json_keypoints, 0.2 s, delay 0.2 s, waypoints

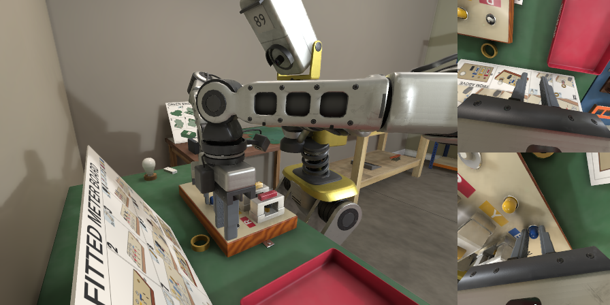R 349 85 858, -2 -21 -98, 99 -12 0, 22. L 379 351 951, 0 0 -100, -18 98 0, 27. Base. Camera 462 669 1183, -26 -92 -29, -96 28 -2
{"right": {"points": [352.3, 109.5, 975.4, 328.5, 87.1, 858.0, 370.3, 82.3, 858.0]}, "left": {"points": [379.5, 350.8, 1070.8, 375.2, 373.9, 950.9, 383.7, 328.1, 950.8]}, "base": [0.0, 0.0, 0.000]}

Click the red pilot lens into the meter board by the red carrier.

{"right": {"points": [353.0, 108.4, 977.3, 326.8, 86.6, 860.0, 372.4, 81.3, 859.7]}, "left": {"points": [378.8, 350.5, 1070.6, 375.0, 373.8, 950.7, 383.6, 327.9, 950.6]}, "base": [-0.2, -0.1, 0.000]}
